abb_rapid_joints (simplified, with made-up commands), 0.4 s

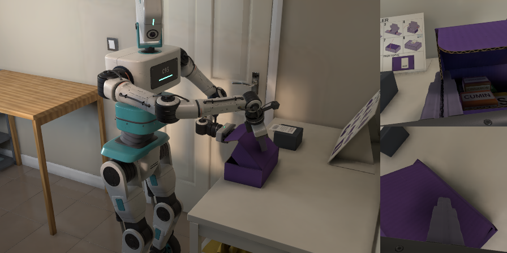R joints 84 13 -83 59 100 -70 7, 594 32 972, 6 47 -88, 60 -73 -34, 0. L joints 31 38 -82 116 -52 -84 98, 512 158 937, 99 10 -6, 11 -99 3, 2. Torso joints 396. Base. Camera 1112 -1402 1694, -47 79 -39, 86 52 0
T_ROB_R: MoveAbsJ [84.4,12.7,-83.1,59.0,99.8,-69.7,7.3], v10, fine, tool0;
T_ROB_R: g_MoveTo 0.0;
T_ROB_L: MoveAbsJ [30.6,38.3,-82.0,116.3,-51.8,-83.5,97.8], v10, fine, tool0;
T_ROB_L: g_MoveTo 2.1;
Set_torso [395.6];
Set_base [0.0,0.0,0.0];

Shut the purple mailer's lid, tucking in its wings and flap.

T_ROB_R: MoveAbsJ [84.1,12.6,-83.3,58.9,99.5,-69.5,7.2], v20, fine, tool0;
T_ROB_L: MoveAbsJ [29.7,38.8,-82.1,117.6,-52.5,-84.2,97.7], v20, fine, tool0;
T_ROB_L: g_MoveTo 14.1;
